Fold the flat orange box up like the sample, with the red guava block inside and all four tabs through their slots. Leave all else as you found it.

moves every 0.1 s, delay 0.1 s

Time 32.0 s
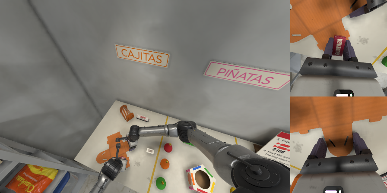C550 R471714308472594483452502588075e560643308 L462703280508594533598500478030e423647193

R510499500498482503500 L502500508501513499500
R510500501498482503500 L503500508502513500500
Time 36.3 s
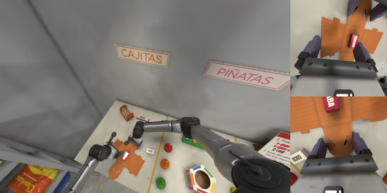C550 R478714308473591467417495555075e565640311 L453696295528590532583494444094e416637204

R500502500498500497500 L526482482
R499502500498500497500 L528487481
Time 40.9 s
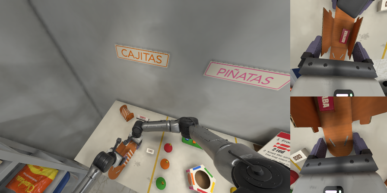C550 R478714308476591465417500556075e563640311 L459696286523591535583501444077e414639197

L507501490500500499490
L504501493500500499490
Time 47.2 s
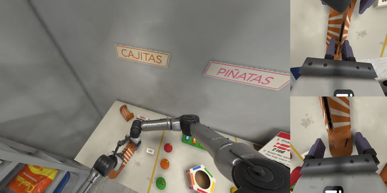C550 R476707306476591465418500557086e564638313 L461696284524591535583500444022e414639195

R502504502
hold
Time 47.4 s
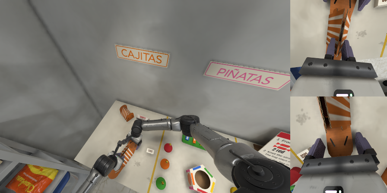C550 R477709307476591465418500557086e564639312 L461696284524591535583500444022e414639195

R500500500500501500487
hold
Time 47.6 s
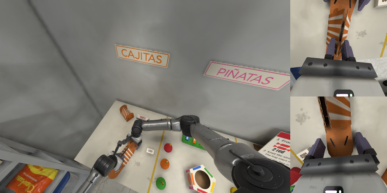C550 R477709307476591465418500558086e564639312 L461696284524591535583500444022e414639195

R500500500500500500500
hold
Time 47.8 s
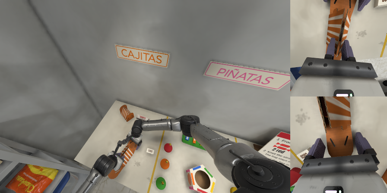C550 R477709307476591465419500558077e564639312 L461696284524591535583500444022e414639195

hold
hold
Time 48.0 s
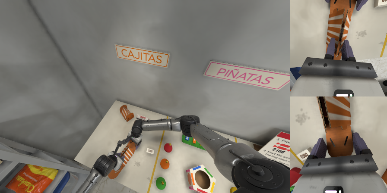C550 R477709307476591465418500558075e564639312 L461696284524591535583500444022e414639195

R500500500500500500497 L499500501500501500500
L498500501500502500500
L498500501500502500500
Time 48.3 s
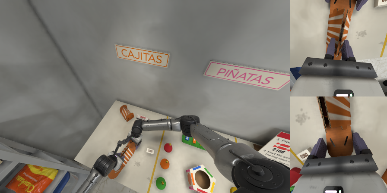C550 R477709307476591465419500558075e564639312 L461696284524591535582500443022e414639196

hold
hold
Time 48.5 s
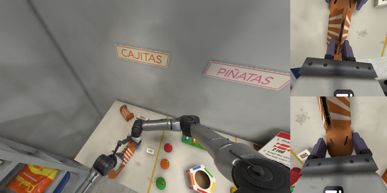C550 R477709307476591465419500558075e564639312 L460696284525591535581500442022e414639196

hold
L500500500500500500490
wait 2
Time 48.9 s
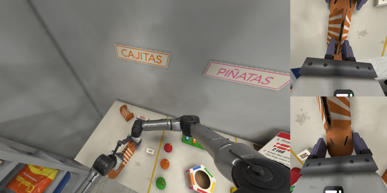C550 R477709307476591465419500558075e564639312 L460696284525591535581500442022e414639196

hold
hold
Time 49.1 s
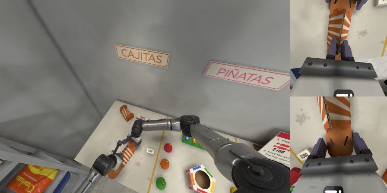C550 R477709307476591465419500558075e564639312 L460696284525591535581500442016e414639196

hold
L500500500500500500495
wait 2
R497493497
R494487492
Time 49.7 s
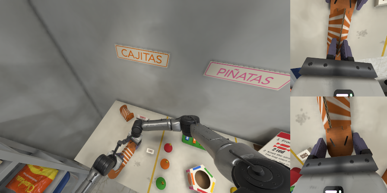C550 R477709307476591465419500558075e564638313 L460696284525591535581500442016e414639196

R491484489
R491486487
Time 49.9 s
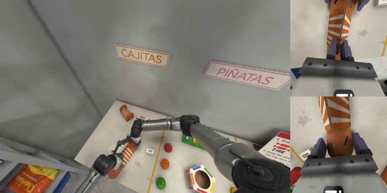C550 R475706305476591466419500558076e564638313 L460696284524591534581500442016e414639196

R490489487
R491493487
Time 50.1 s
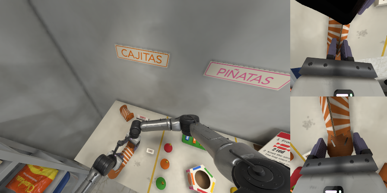C550 R473703303476591466418500558076e563638313 L460696284525591534581500442016e414639196

R492496489
R494498491
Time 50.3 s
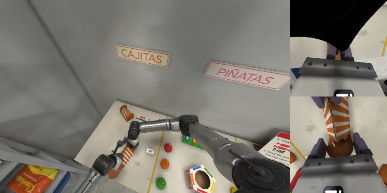C550 R472702300476591466419500558076e561638313 L460696284524591534581500442016e414639196

R495499493
R496499494
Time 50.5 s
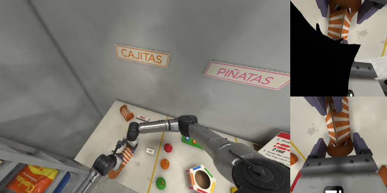C550 R470701299476591466419500558075e561639312 L460696284524591534581500442016e414639196

R496500495
R497500496
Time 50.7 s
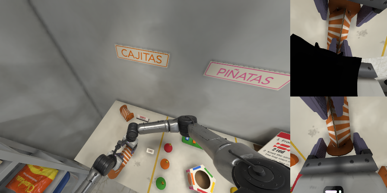C550 R470701297476591466419500558075e560639312 L460696284524591534581500442016e414639196

hold
hold
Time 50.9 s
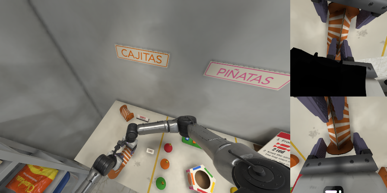C550 R469701297476591466418500558075e560639312 L460696284524591534581500442016e414639196

hold
L501500500500500500510
L501500500500500500508
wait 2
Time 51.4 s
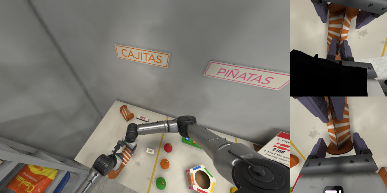C550 R469701297476591466418500558075e560639312 L460696284524591534582500442016e414639196

L500500500
hold
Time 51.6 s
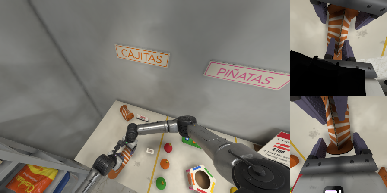C550 R469701297476591465418500558075e560639312 L460696284524591534581500442024e414639196

L497500496500500500540
L492499489500500500540
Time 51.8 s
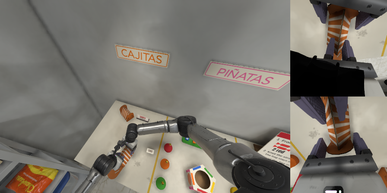C550 R469701297476591465418500558075e560639312 L460696284524591534581500442024e414639195

L488501484500500500540
L487503482500500500540
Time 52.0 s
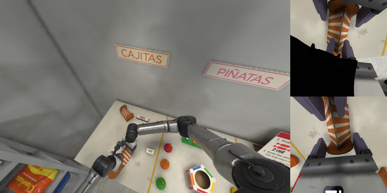C550 R469701297476591465418500558075e560639312 L458696281524591534581500442024e412638192

L487508482500500500540
L487513482500500500540
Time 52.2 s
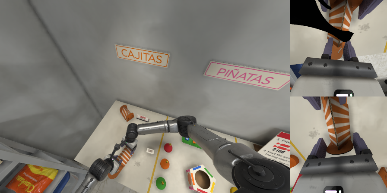C550 R469701297476591465418500558075e560639312 L456697277524591535581500442041e410638188

L488518483500500500540
L490522485500500500532
